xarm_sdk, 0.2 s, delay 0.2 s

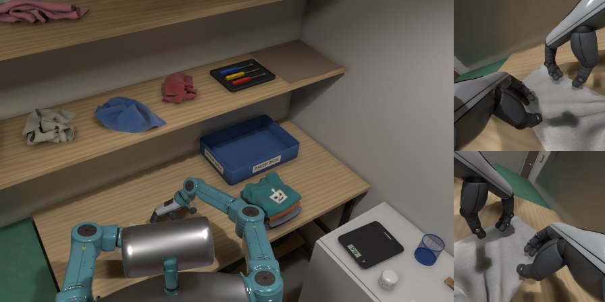R 571 -5 35, -21 13 -97, 21 97 8, 29, tips 15 25 124, 21 69 125, 4 69 125. L 481 30 35, 24 -6 -97, -52 -85 -7, 29, tips 16 -24 124, 21 -69 125, 4 -69 125. Base. Camera -462 19 1311, 74 -19 -65, -21 -98 4
right.set_servo_cartesian([571.5, -5.0, 34.8, 175.3, -13.5, 169.0])
right.set_gripper_position(258)
right.move_thumb(15.3, 24.7, 124.1)
right.move_index(21.1, 68.7, 125.0)
right.move_middle(4.5, 68.8, 124.8)
left.set_servo_cartesian([480.7, 30.5, 35.2, -175.7, -13.5, -32.4])
left.set_gripper_position(261)
left.move_thumb(15.5, -24.4, 124.3)
left.move_index(21.2, -68.7, 125.5)
left.move_middle(4.1, -69.2, 125.3)
base.move(0.0, 0.0, 0.0)

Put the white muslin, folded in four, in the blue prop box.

right.set_servo_cartesian([571.2, -4.8, 31.6, 175.3, -13.5, 168.9])
right.set_gripper_position(256)
right.move_thumb(15.2, 24.8, 124.1)
right.move_index(21.5, 68.4, 124.8)
right.move_middle(4.5, 68.7, 124.9)
left.set_servo_cartesian([479.6, 30.4, 31.8, -175.7, -13.5, -32.5])
left.set_gripper_position(259)
left.move_thumb(15.5, -24.6, 124.3)
left.move_index(21.3, -69.1, 125.6)
left.move_middle(3.8, -69.6, 125.8)
base.move(0.0, 0.1, 0.0)
